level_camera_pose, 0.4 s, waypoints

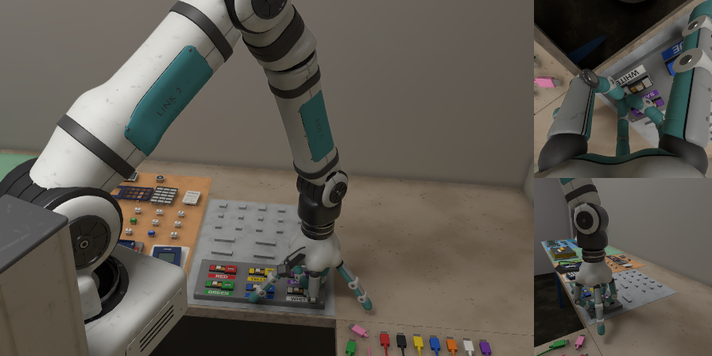R 120 805 881, 0 100 1, 4 -1 100, 8, tips 0 -11 131, 108 -35 133, 8 10 131, -7 9 131, -106 -35 135. Base. Camera 822, 2 53 85, 100 -4 0
R530701470500600501504499600008t500500500i500500500m500500500r500500500l500500500 B500500500

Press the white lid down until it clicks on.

R530696470500600500504500600059t500471511i504499496m515522511r484523511l493498494
